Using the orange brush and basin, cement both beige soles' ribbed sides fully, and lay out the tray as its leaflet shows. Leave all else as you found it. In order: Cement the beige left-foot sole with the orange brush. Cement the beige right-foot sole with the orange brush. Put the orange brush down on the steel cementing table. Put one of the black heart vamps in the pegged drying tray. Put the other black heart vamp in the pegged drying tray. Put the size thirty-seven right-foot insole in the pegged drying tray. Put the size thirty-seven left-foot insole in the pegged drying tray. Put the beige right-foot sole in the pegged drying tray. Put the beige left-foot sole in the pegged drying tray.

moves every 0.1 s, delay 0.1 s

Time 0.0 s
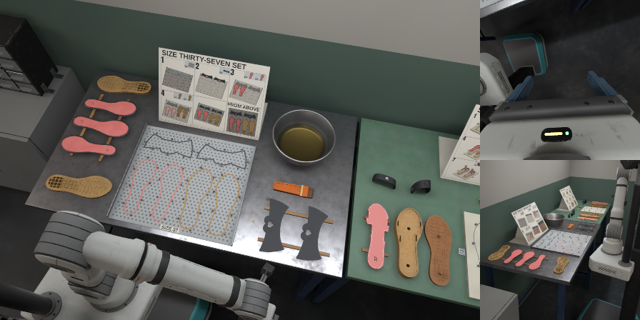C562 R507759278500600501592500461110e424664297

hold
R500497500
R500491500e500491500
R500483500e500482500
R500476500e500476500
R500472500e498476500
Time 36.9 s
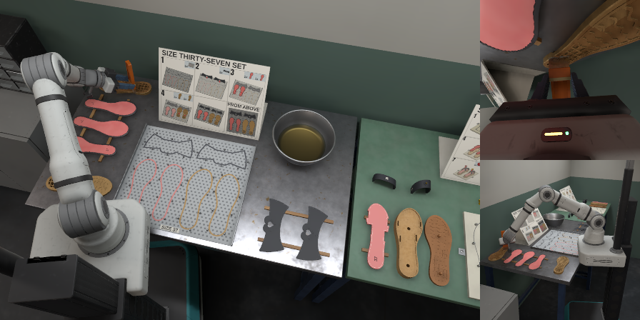C562 R381799512568562540447504585043e363698425

R494501509497499498500
R511501483496499498500
R522500465
R525499462498501500500
R517495473502501502500
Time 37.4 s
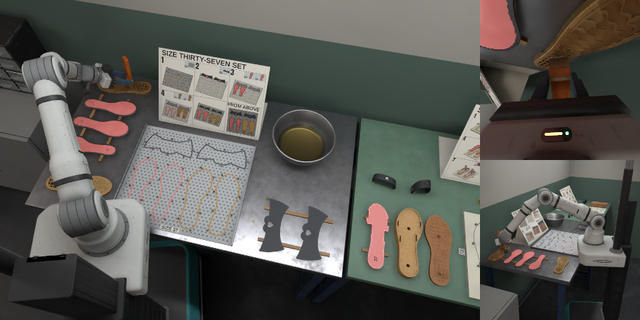C562 R385798506568562539446507584043e364694423

R506491488504501503500
R485492506504500503500
R468497518
R459501523500500500500
R458502524
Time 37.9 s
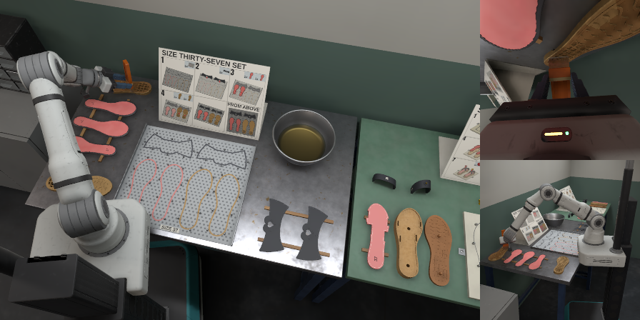C562 R378796507567562541446502584043e361694422

R459501524
R458501524
R457502524
R461503523500500499500
R475507515
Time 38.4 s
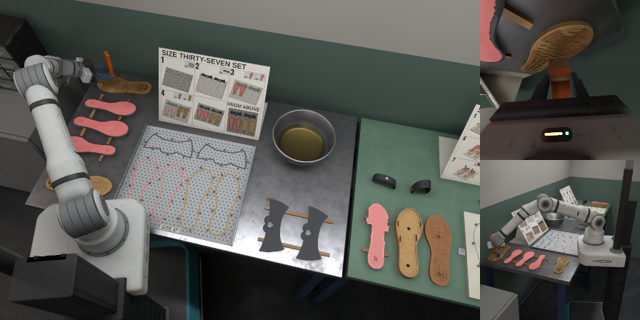C562 R355797520567563540447503585043e350712426

R491510506
R499507500
R502502496500499500500
R510501483497500498500
R520500467495500497500
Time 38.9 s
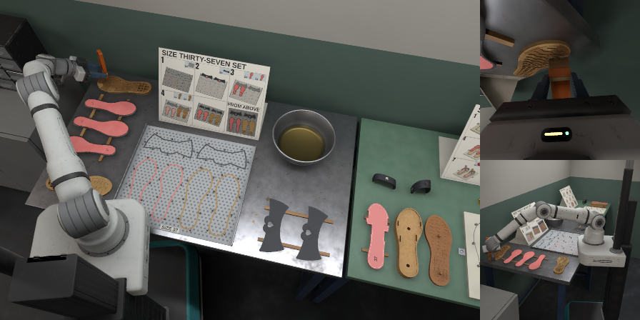C562 R353800521567562541446503584043e349713426

R526500459496500499500
R525500461499501501500
R516501475
hold
hold
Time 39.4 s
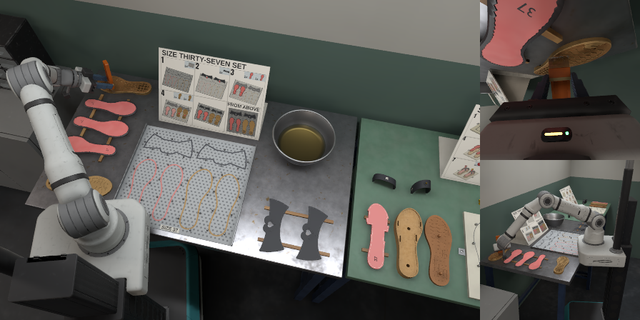C562 R362799506568562540446505584043e352700421

R501501499499500500500
hold
hold
R493502513501500501500
R484502527502500501500
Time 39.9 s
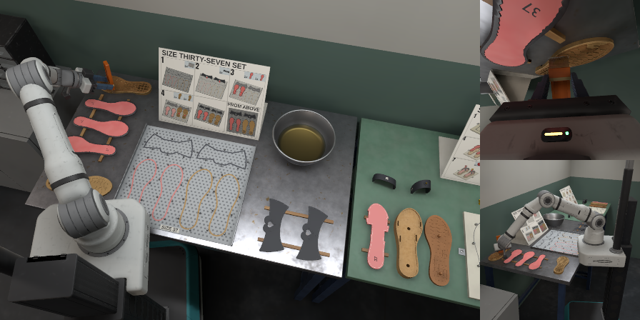C562 R361799507567562540446504584043e352701422

R476503540
R476503539
R493501511498500499500
R513500480495499498500
R526500459
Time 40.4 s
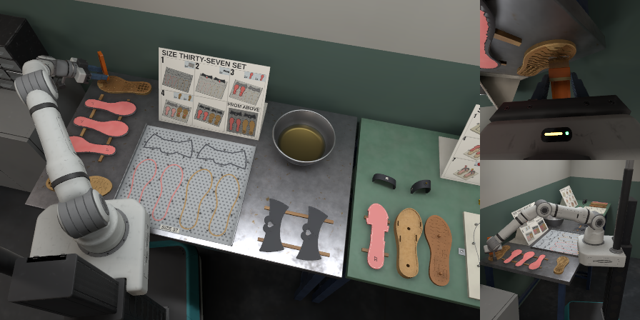C562 R355800518568562540447505584043e350709425

R528499456
R519495470501501501500
R507491487504501503500
R490492502
R477497508502500501500
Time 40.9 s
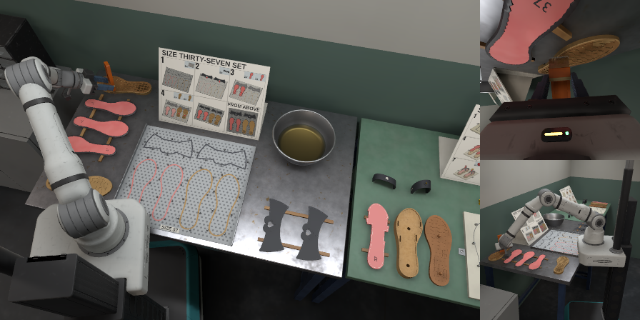C562 R362797504567562541446503584043e353696420

R471500512
R474501512500500499500
R484505508
R494510504499500500500
R499509501
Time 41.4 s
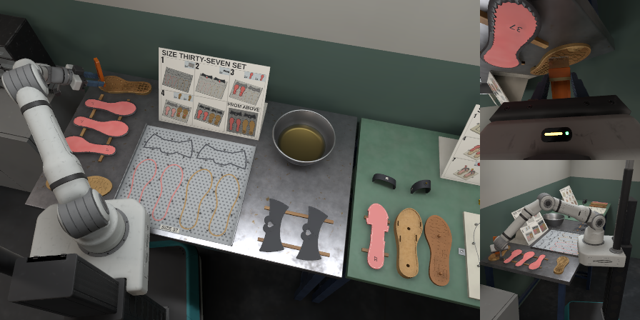C562 R352799509567562540446503584043e347705421

R499503502
R492502513501500500500
R483502527
R479502535
R481502531
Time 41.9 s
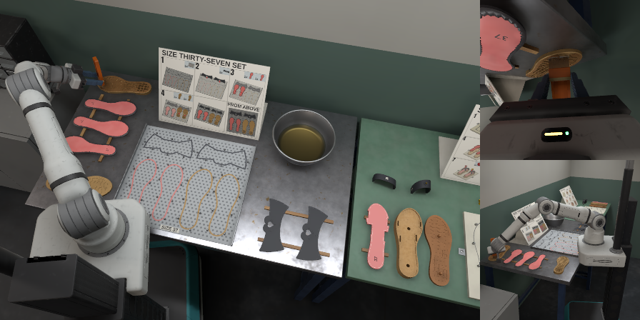C562 R346800517568562540447503585043e345715424

R496502508
R511501483
R522500466499499500500
R521500466
R506501491
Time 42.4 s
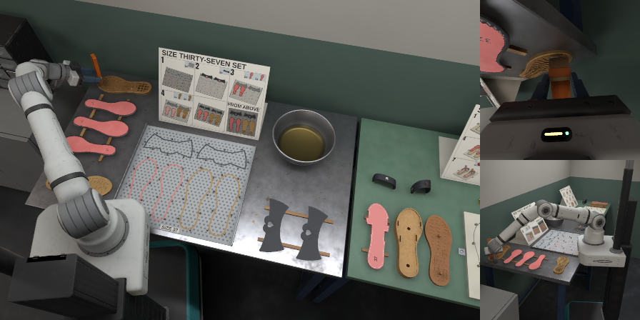C562 R350800511567562542445502584043e347707422

R490502517499501500500
R480502533
R480502532
R494502509
R511501484
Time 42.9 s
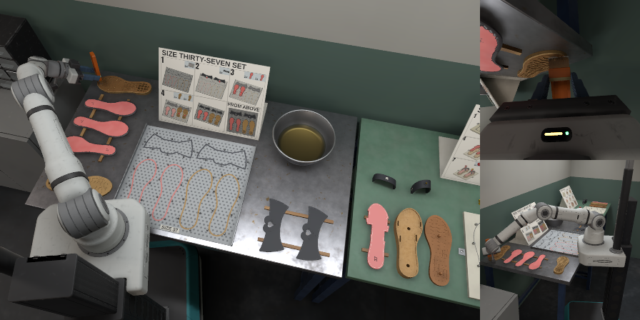C562 R344800521567562540446504584043e345720425

R520500469
R519500470498501500500
R511501482
hold
R502501498
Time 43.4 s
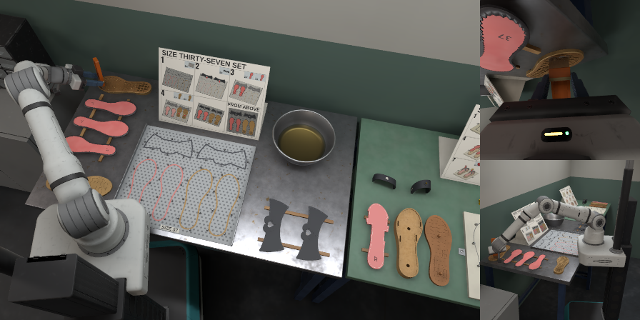C562 R351800510567562541446503584043e347706422

hold
R501499499
R502491499
R505482498499500500500
R515474490498499502500
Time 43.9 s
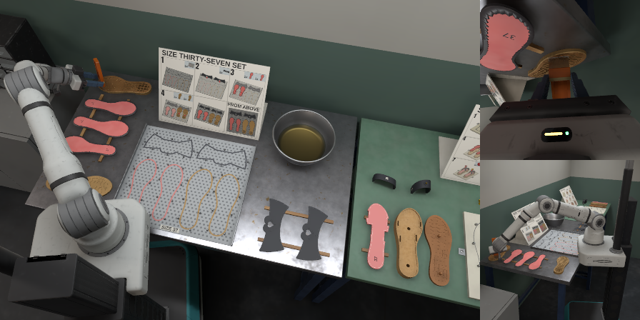C562 R352797510567562540446504584043e348704421

R527473482496498505500
R537477476495498507500
R541481473495498507500
R541484472494498507500
R541483472494498507500
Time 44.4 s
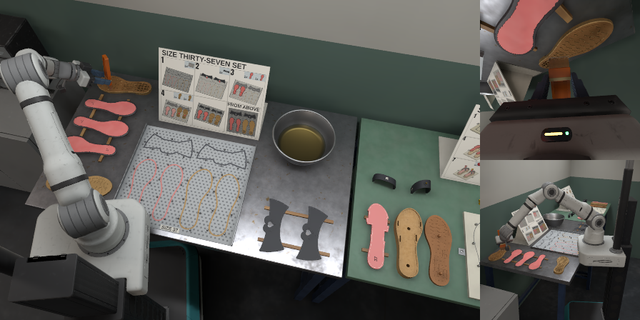C562 R369786498558572538442504581043e361681413

R542483473495498508500
R542484473495497508500
R542484472495497507500
R541483472495497507500
R541483473495498507500
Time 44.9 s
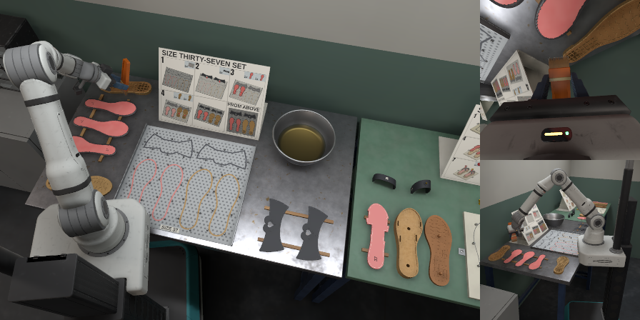C562 R391778485546582534437503578043e378663401

R541483473495498507500
R542484473495497507500
R541483473495497507500
R541483473495497507500
R538484474496497507500
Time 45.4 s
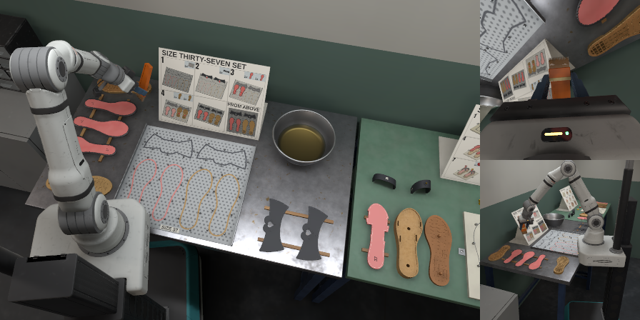C562 R410770472535589529434502575043e392653387

R531487479497498506500
R522491485497498504500
R511495493
hold
R500500500
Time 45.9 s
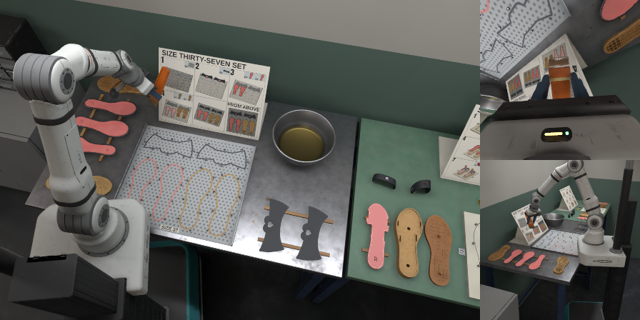C562 R422765464527593526431500572043e397650380

hold
R502500500
R511500498500501500500
R524501495500502500500
R539502491500504499500
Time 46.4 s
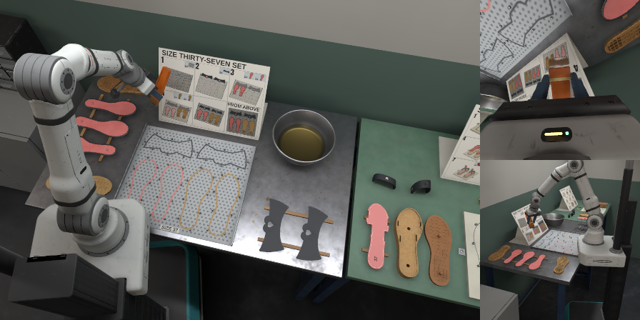C562 R427766464527593525432500573043e399650380

R550503489501504499500
R556503488501505499500
R558502487500505498500
R558502488500505498500
R557502488500505498500
